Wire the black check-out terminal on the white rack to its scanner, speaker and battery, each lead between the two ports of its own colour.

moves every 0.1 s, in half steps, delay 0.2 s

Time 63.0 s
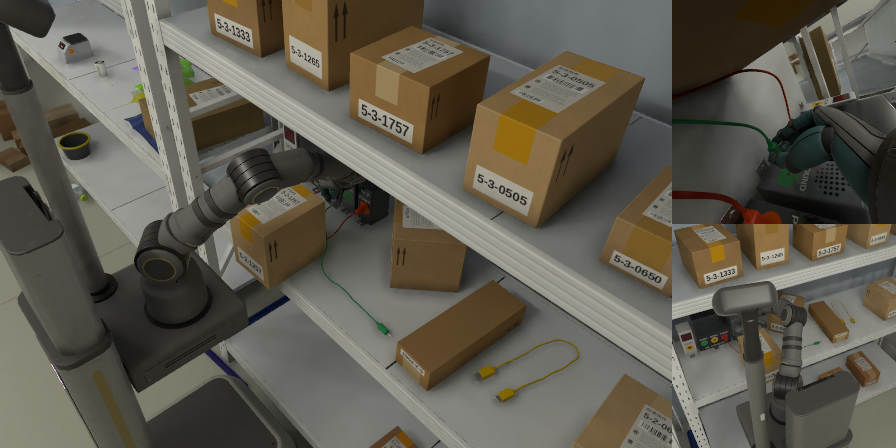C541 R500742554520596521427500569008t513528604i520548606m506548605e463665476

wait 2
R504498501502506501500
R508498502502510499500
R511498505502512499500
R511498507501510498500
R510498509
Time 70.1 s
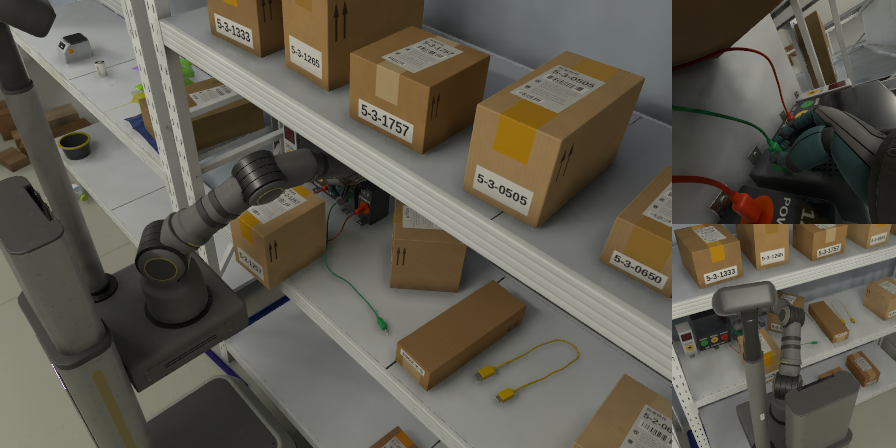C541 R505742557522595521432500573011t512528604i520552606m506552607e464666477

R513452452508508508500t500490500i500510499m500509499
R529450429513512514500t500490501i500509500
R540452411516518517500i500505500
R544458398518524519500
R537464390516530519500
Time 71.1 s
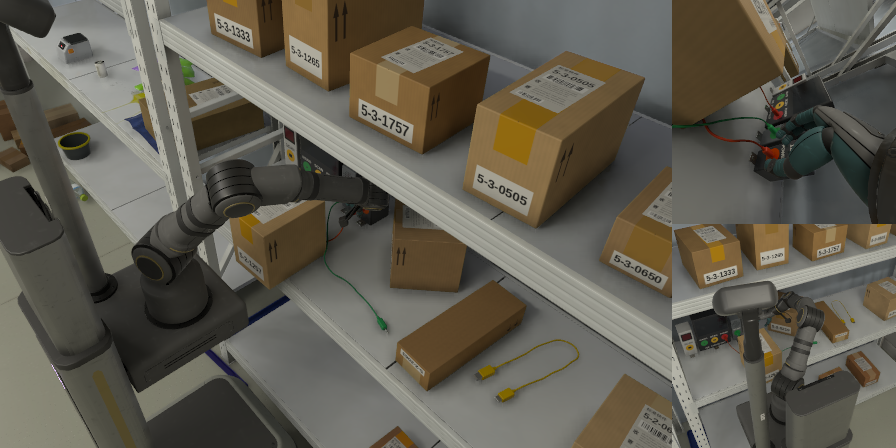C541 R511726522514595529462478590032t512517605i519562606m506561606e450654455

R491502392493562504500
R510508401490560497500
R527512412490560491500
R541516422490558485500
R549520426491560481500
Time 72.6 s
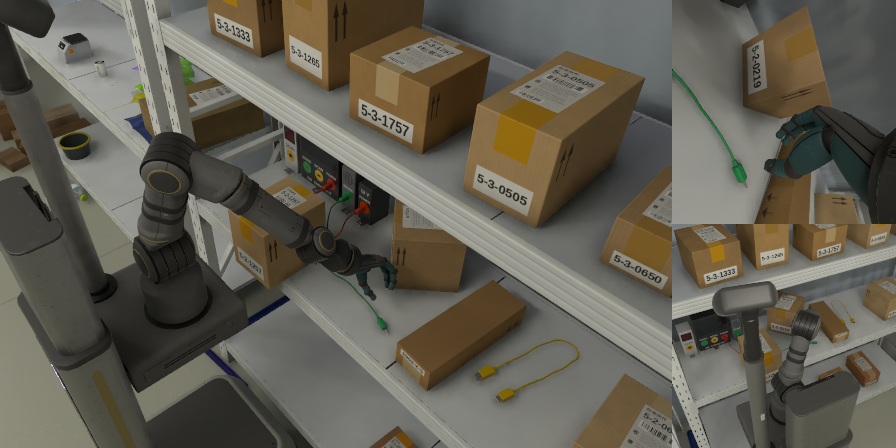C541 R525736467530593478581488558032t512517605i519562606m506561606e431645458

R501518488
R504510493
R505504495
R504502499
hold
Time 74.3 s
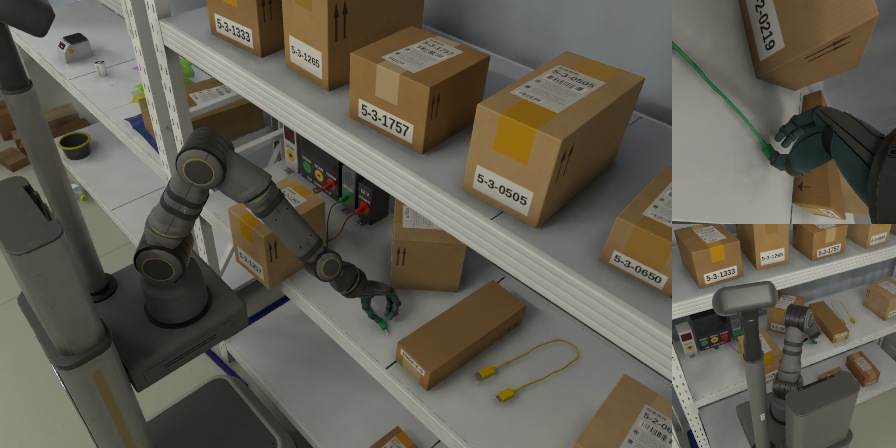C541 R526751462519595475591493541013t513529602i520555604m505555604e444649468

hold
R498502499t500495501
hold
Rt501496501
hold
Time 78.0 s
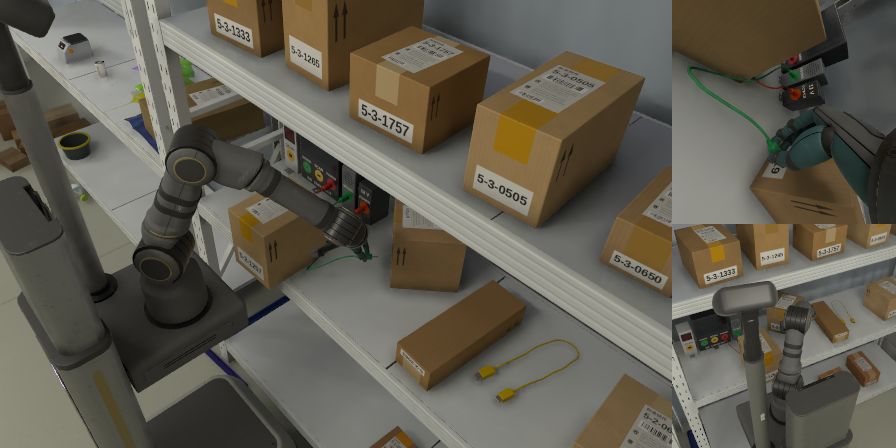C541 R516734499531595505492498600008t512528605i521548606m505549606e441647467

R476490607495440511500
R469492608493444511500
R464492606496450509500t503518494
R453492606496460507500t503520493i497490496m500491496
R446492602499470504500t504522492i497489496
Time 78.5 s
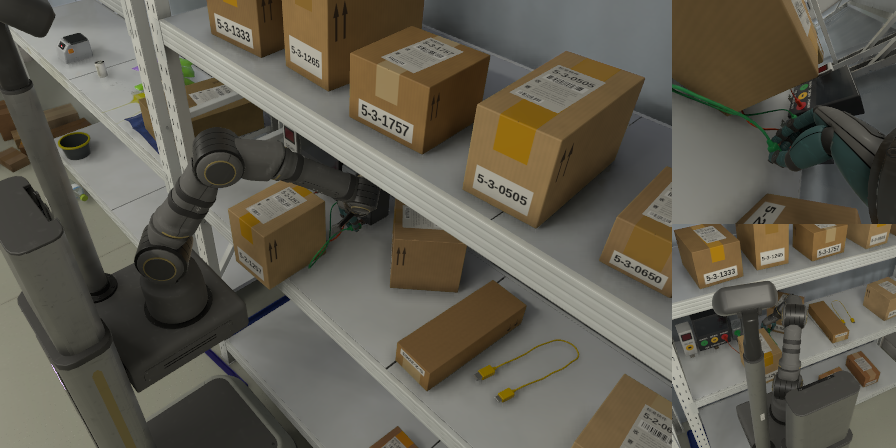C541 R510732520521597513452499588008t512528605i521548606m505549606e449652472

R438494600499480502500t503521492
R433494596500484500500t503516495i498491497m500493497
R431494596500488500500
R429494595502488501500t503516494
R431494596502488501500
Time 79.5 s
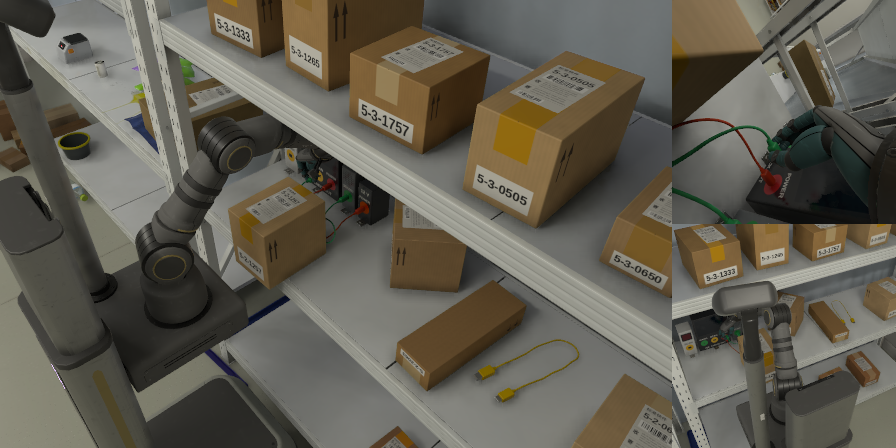C541 R483730565513598516426498568008t513529605i520549606m506549606e449655488

R454536571509516490500t503521492i498489495
R469550556509520490500t503522491i498488495m499490495
R484552537508518492500
R496548524506512493500t503522492
R503532513503506497500t503520493i497490496m499491496
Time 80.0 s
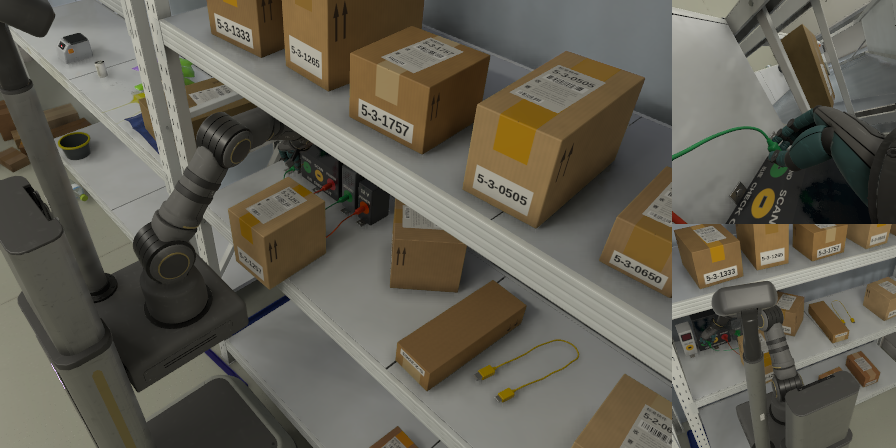C541 R471735583520596520431500572007t513529605i520549606m506549606e447657495

R502518509t503516495i498492497m499493497
R502506507
Rt503517494
Rt502517494
hold
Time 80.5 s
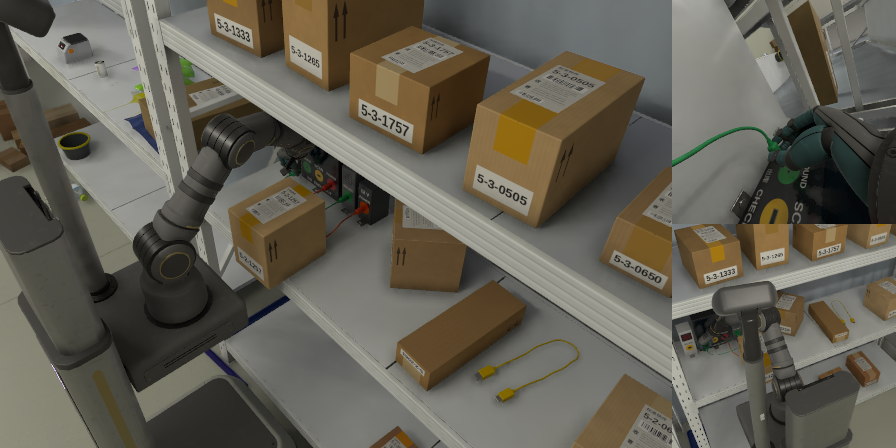C541 R471742587523595520435500576008t513528605i520549606m506549606e448659498

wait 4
R501498498
hold
hold
hold
R506498502501500498500
R510498503
R511498505503502497500
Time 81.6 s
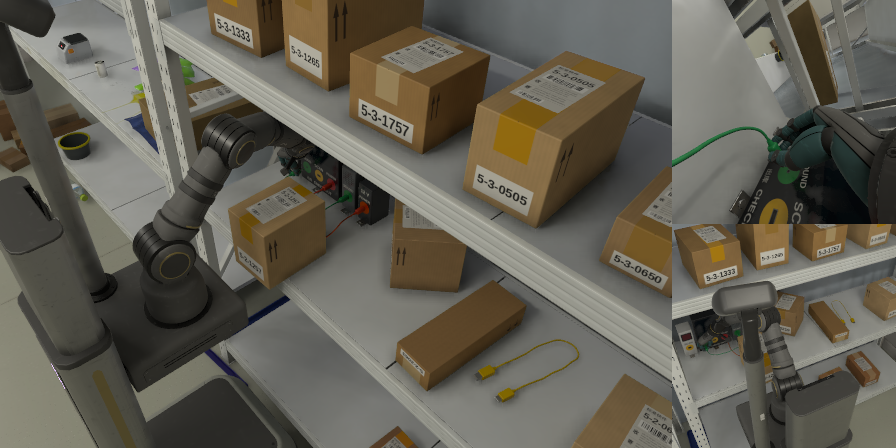C541 R471742587523595521435500576008t513528605i521549606m506549606e448660498

R511500505
R511498507
R509498506
R509498506
R507500504
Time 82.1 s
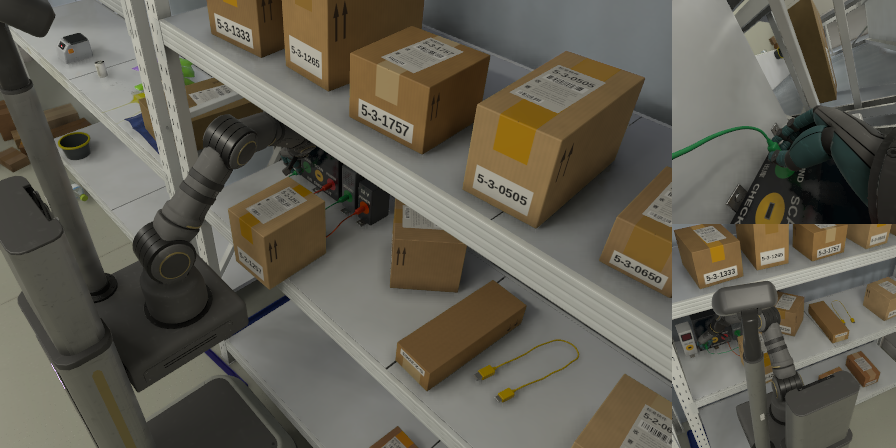C541 R473742588525594522435500576008t513528605i521549606m506549606e449660498

hold
Rt503518494i498491497m499492496
Rt503520493i497490497m499491496
Rt503522491i497489496m499490495
Ri497488495
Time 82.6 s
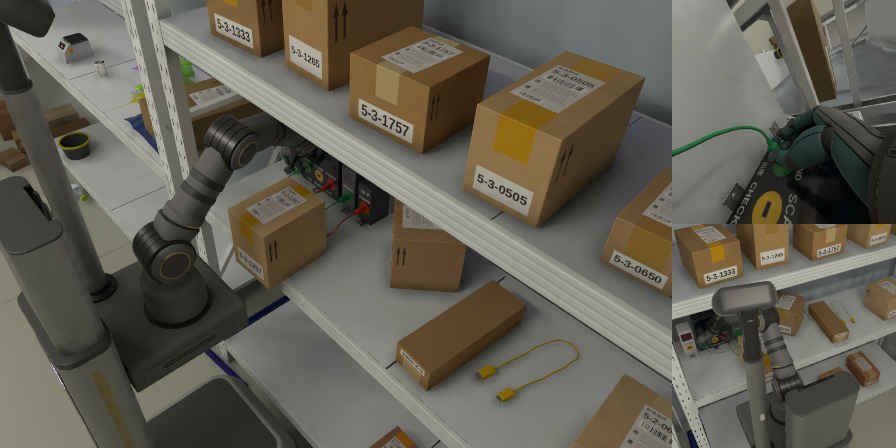C541 R474742589525594522435500576008t513529605i521549606m505549606e449661499

R506498500t504526488i497486494m499487493
R510498501500494500500t506536480i496480491m499482490
R516500502500488500500t506538477i496478490m499480489
R518500503m499480488
R519500505i494478489
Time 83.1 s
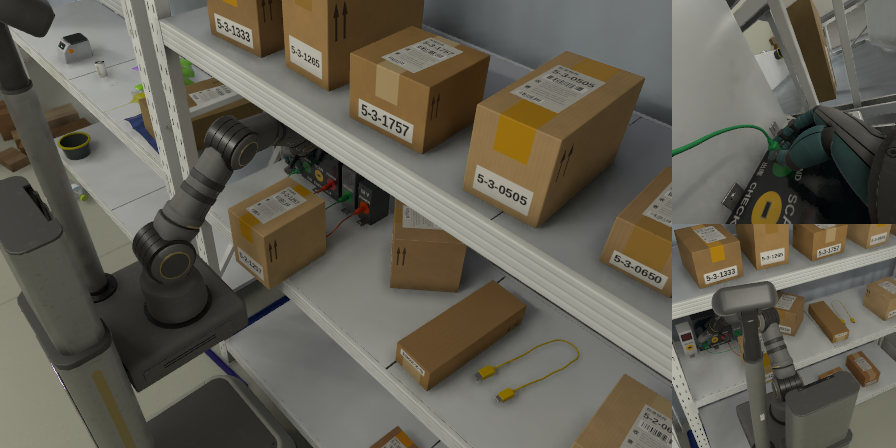C541 R474742589525594522434500575007t513530605i520549606m504549606e449661499

R519500507
R519500507
R521502508
R525502509
hold
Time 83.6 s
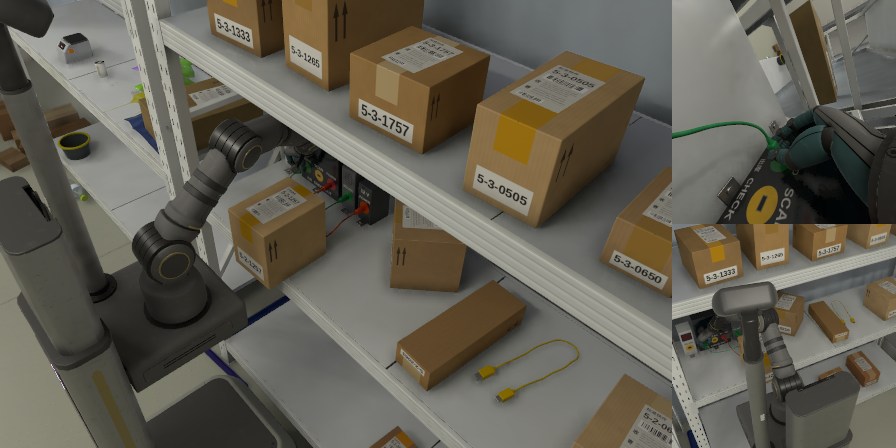C541 R475742590523595523431500572006t515530605i522549606m506549606e451664501

hold
hold
hold
R512500501
R506500500
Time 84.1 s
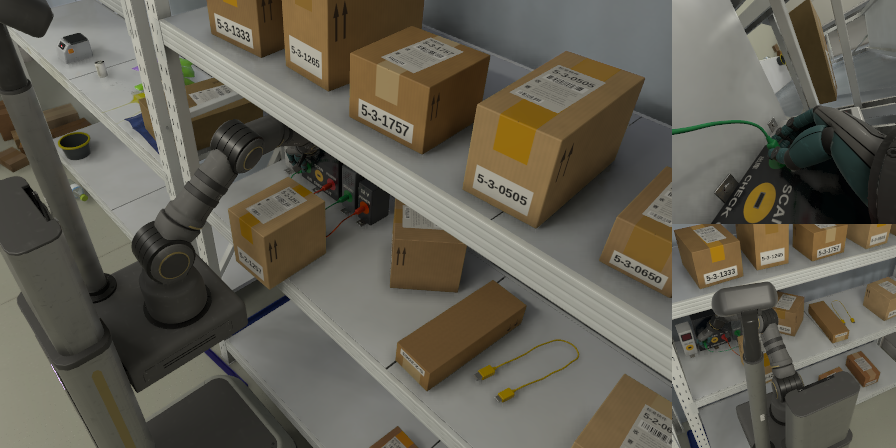C541 R476742591523595523430499572006t516531604i522550606m507550606e452665501

R502498499
R499498498
R499498498
R499498498500500500500
R501498498
Rt504532483i495481492m498483491
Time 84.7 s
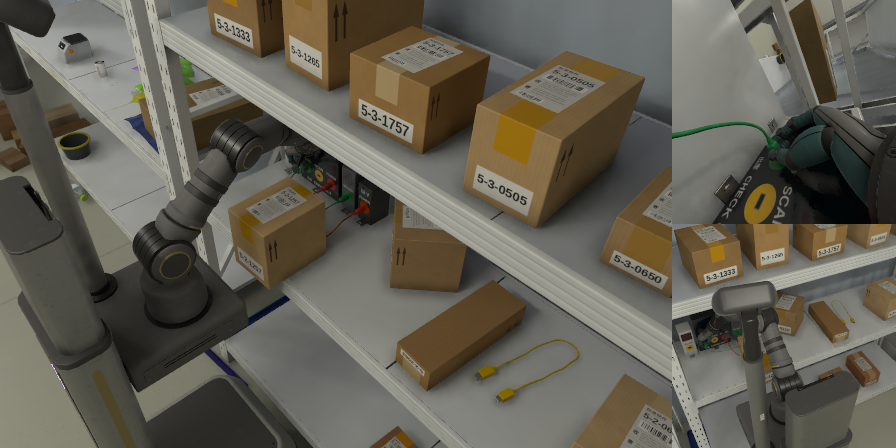C541 R476742591524594523431500572006t514531604i522549606m506549606e451664501

Rt503528486i495484493m498485492
hold
R502498499t505531483i500480491m500483491
Rt505534480i499478490m499482489
Rt506537477i498477489m499480488
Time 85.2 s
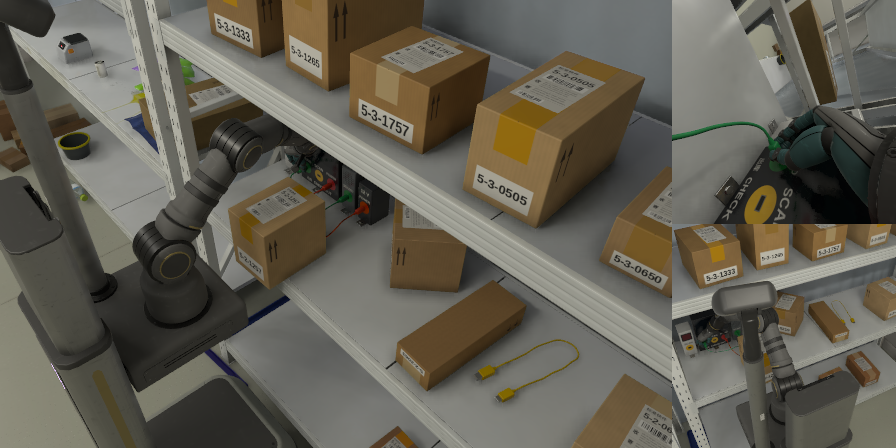C541 R476742591523595523431500572007t513531604i518550606m505550606e451664501

hold
Ri497477489
hold
hold
Rt502521491i498488496m499489495
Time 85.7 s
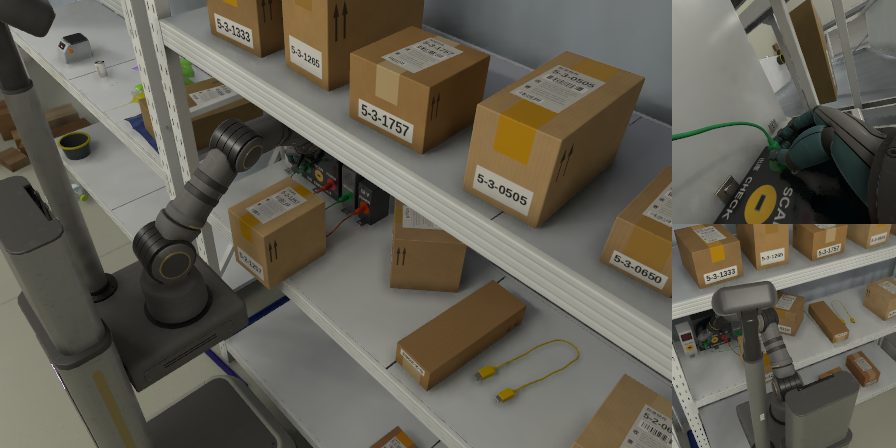C541 R476742591523594523431500572006t513531604i520549606m505549606e451664501

R501496498t499500500i499500500m500499500
Rt500499500i499501500m500501500
R499492496t500499500i499502500m500501500
R498484493t500499499i499502499m500502499
R495470488t500498499i499502499m500502499
R502454478504500501500t500492500i499507499m500507499
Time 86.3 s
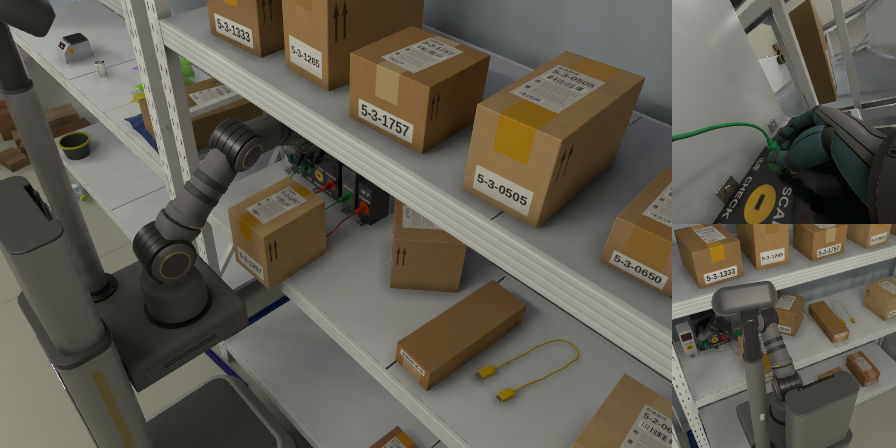C541 R476742590524594523431500572011t513528605i520552607m505552606e451663501

R514442464506498502500t500489500i500511499m500510500
R533440447507500504500i500508500m500508500
R546446429505502505500i501504500m500504500
R556464413500508508500
R562478400496510509500e494480459
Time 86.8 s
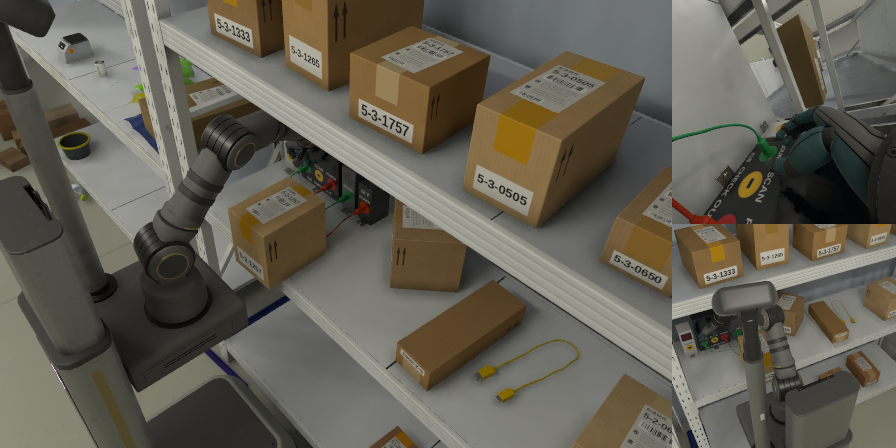C541 R480730581522594526431496572032t513518604i520562605m505562605e449657492

R564494393491514510500i500499500
R565500389487514509500
R565504387487516509500
R565504387487516509500
R562506390487518509500
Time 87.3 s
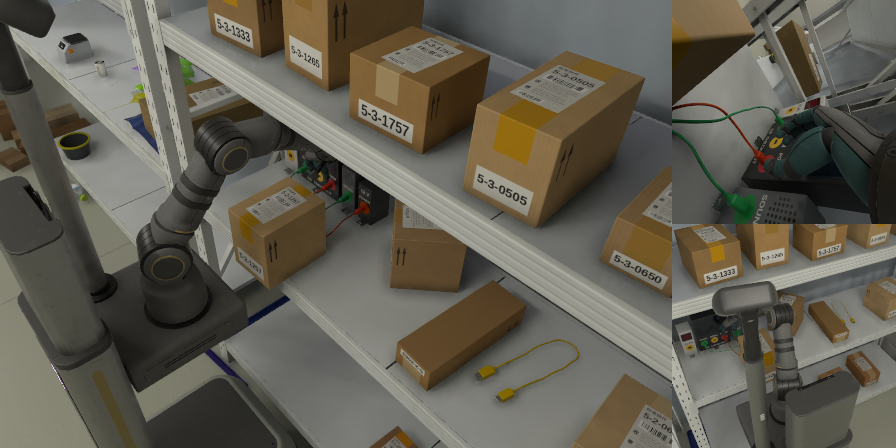C541 R493728558518597519439496579032t513517604i520561605m505562605e448653483

R557504393487522509500
R548504403488530507500
R540502411488540505500
R531502423491550504500
R524500432491556502500
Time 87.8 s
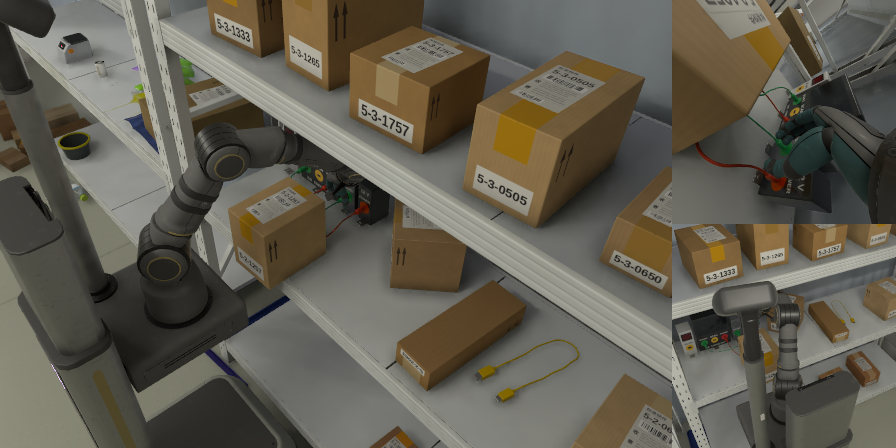C541 R504729536514599508453499588032t513517604i520561605m505562605e449652478

R519500437491560502500
R518498441491562502500
R518500441491564502500
R518500441492564500500
R518500439492562500500
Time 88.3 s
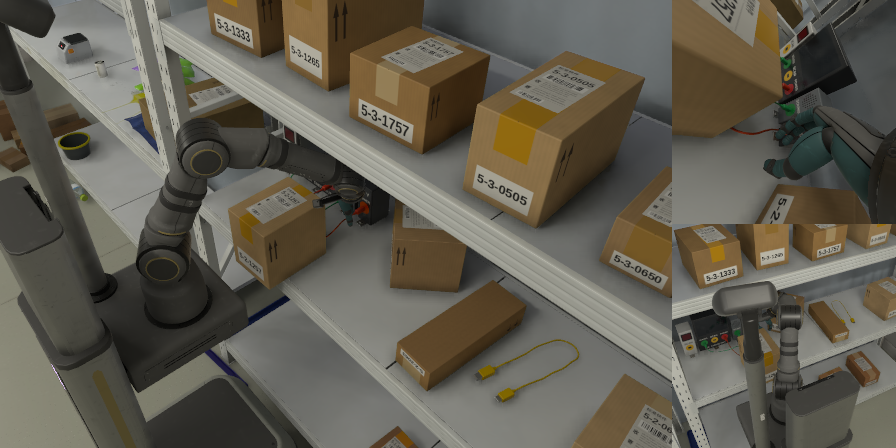C541 R509729521513599495496505600032t513517604i520561605m505562605e441648474

R516500438494562500500
R517500434492562500500
R516502432490562497500
R515504427489562493500
R514506425490562491500
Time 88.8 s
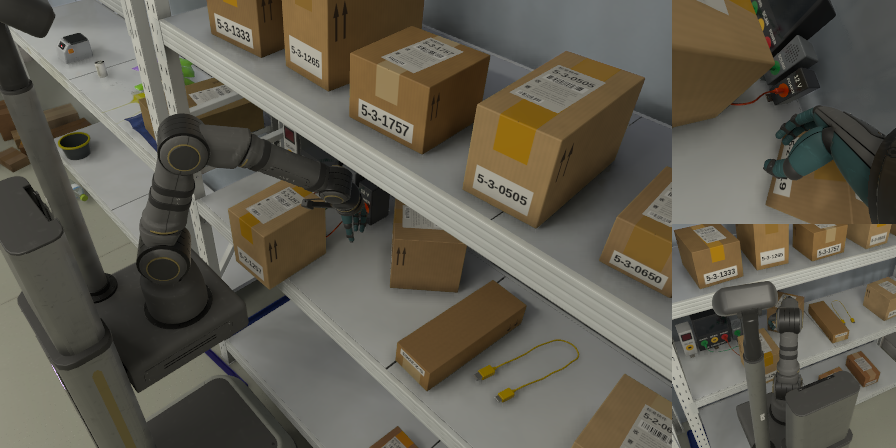C541 R512729506508598484543511590032t513517604i520561605m505562605e433644472

R513506421488562491500
R513506419486562490500
R515508421486562490500
R517506428489562489500
R522504440490562489500
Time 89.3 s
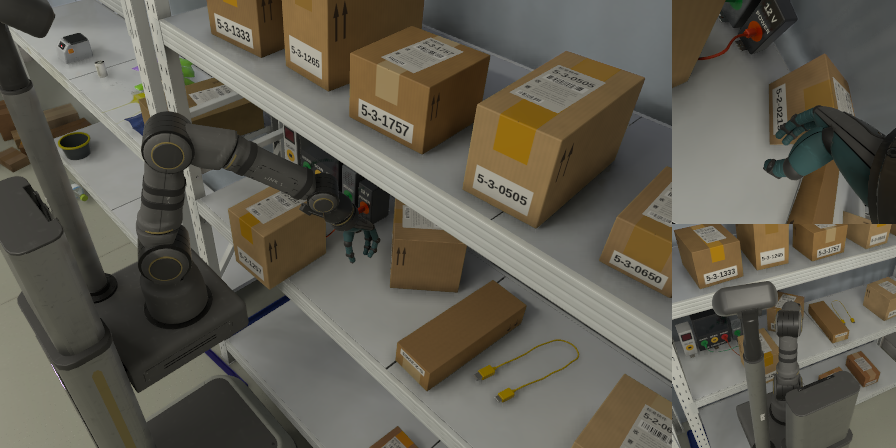C541 R515730488504596473580514558032t513517604i520561605m505562605e427643471

R529502452492562492500
R538500465494564492500
R544498476496564493500
R546496483496564493500
R547496488498564493500
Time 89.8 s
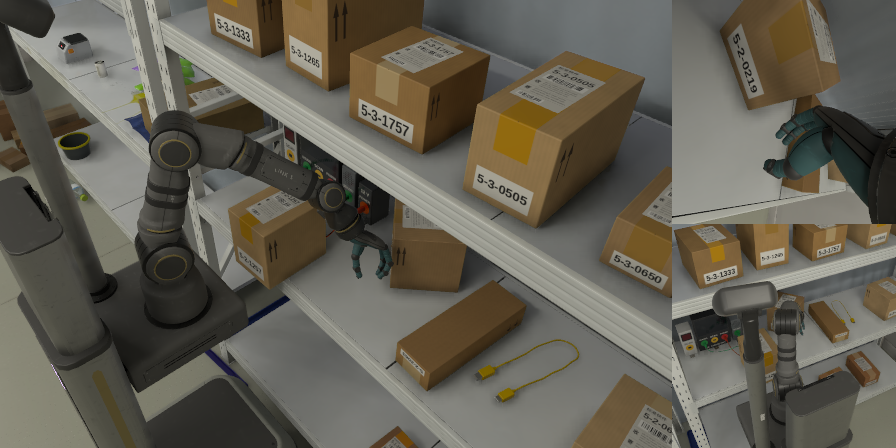C541 R520731476495594467599510514032t513517604i520561605m505562605e430644474

R547496488498566493500
R547498488500564494500
R545498487499564496500
R545498487499562496500
R545496487497564495500
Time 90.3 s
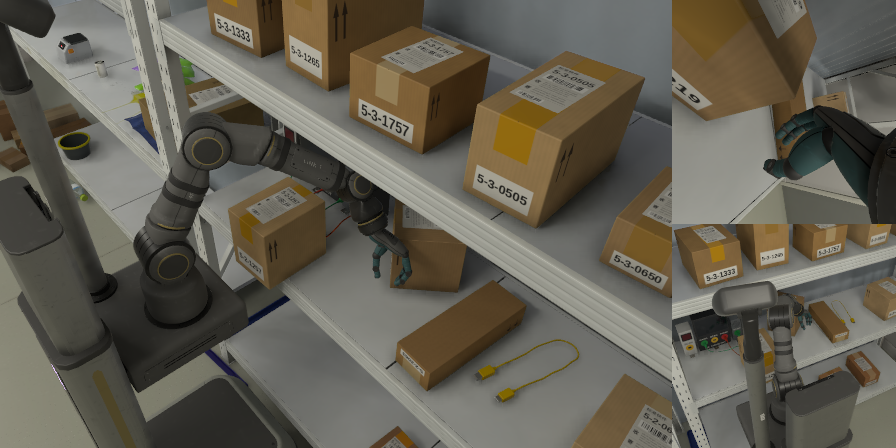C541 R531730473482594472591505460032t513517604i520561605m505562605e444651484

R545496485498564493500
R543498487497562495500
R541498486499558496500
R534498488499548496500
R527498491499538496500
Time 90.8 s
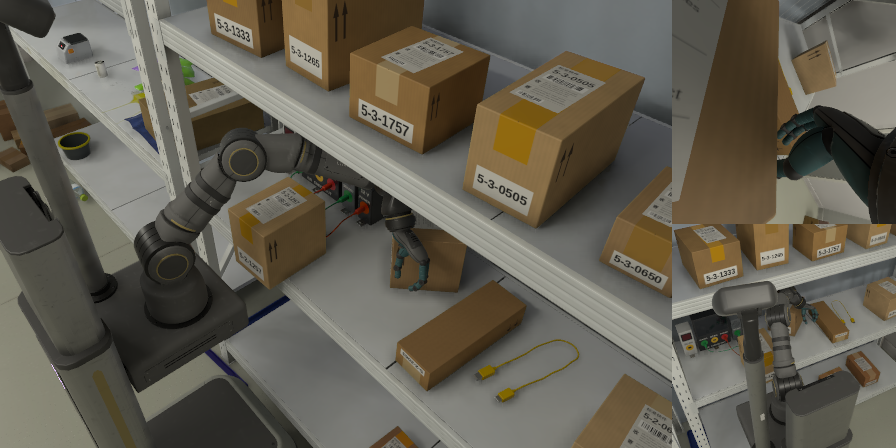C541 R540730470474595480565502424032t513517604i520561605m505562605e456661489

R518498494499524498500
hold
R502498499500504500500
R500500500
hold
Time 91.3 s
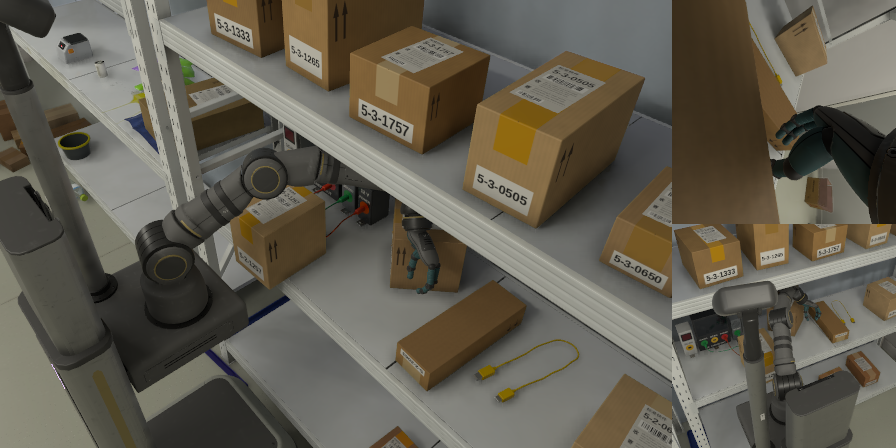C541 R544729469472595486546500411032t513517604i520561605m505562605e465673489

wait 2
B500499500
B500492500
B500480500
B500465500
B500453500
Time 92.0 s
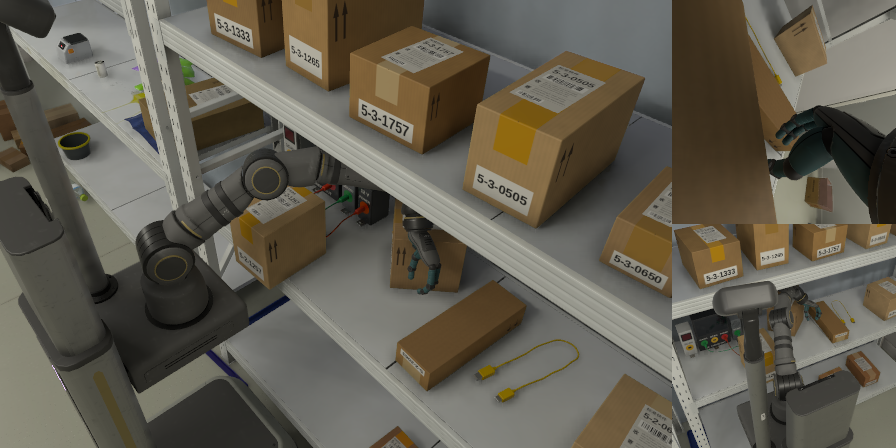C541 R545729468473595486546500411032t513517604i520561605m505562605e466673488

B500444500
B501439500
B501438500
B500441500
B500448500
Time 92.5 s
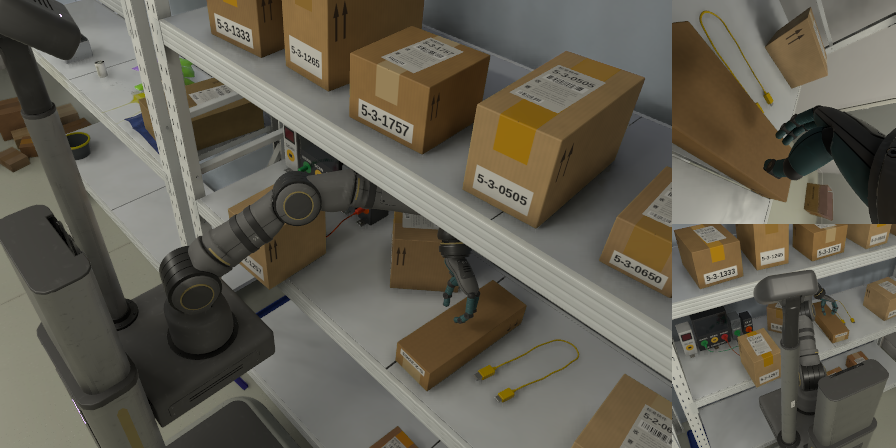C541 R564729447472595486546500411032t513517604i520561605m505562605e483673469

B500459500
B500472500
B500487500
hold
hold
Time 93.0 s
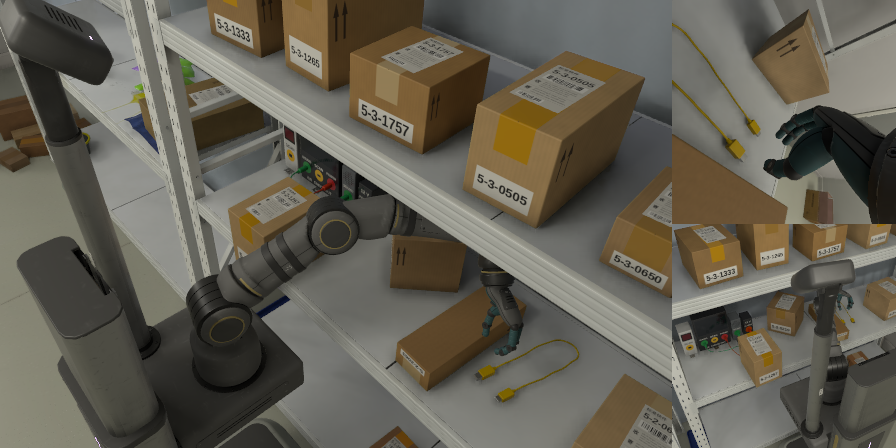C541 R579730430472595486546501411032t513517604i520561605m505562605e500673450

hold
hold
hold
hold
R502516499t500501500m500499500
R505534497
